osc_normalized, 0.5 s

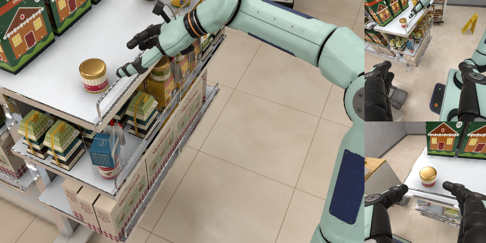R 631 -445 441, 76 28 -58, 25 -96 -14, 100, tips 0 -52 177, 15 50 178, -15 90 178. L 326 41 542, 31 -70 -64, -92 -39 -2, 152, tips 0 92 177, 15 -91 178, -15 -91 178. Camera 184 180 1076, 29 -59 -75, -90 -44 0

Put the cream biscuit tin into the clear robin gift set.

[0.182, 0.001, -0.063, 0.003, -0.002, 0.010, -0.32, 0.000, 0.000, 0.000, 0.000, 0.000, 0.000, 0.000, 0.000, 0.000, 0.000, 0.000, 0.000, 0.000, 0.000, 0.000, -1.00, 0.000, 0.000, 0.000, 0.000, 0.000, 0.000, 0.000, 0.000, 0.000]
